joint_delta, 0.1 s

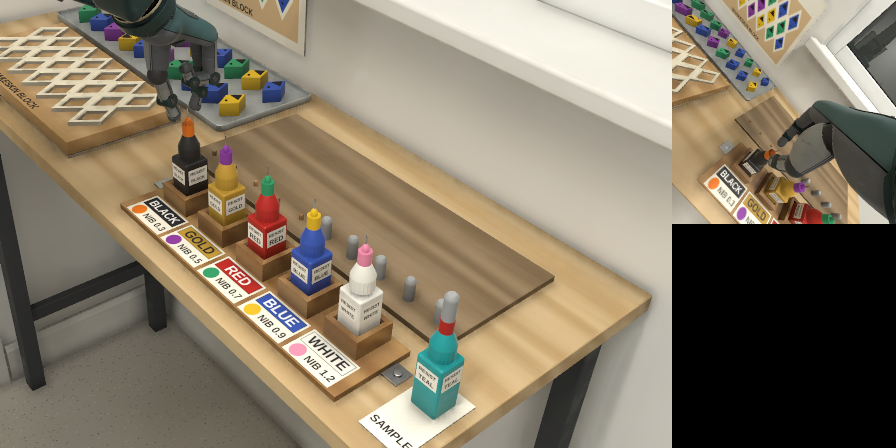R joints -19 41 119 -17 0, 549 181 142, 0 0 -100, 95 32 0, 8, tips 15 30 124, 15 62 125, 6 44 71. Torso joints 757. Camera 206 -633 606, 46 67 -58, 84 -53 6

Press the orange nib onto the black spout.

R500486502513500504t500498500i500504500m500500502
